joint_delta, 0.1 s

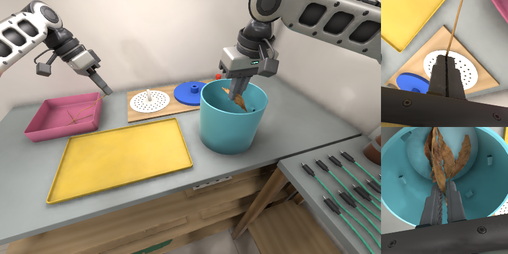R joints 100 48 -83 105 92 -96 50, 461 -201 1023, 17 2 -98, -12 99 0, 8. L joints 90 19 -71 35 97 -96 -35, 613 169 988, -2 -39 -92, 79 56 -26, 1. Torso joints 372. Base. Head -10 43. Camera 121 -15 1250, 72 -13 -69, -18 -98 0

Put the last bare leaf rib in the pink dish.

R453512479525455546510500 L535504390485428553313499 B500500500
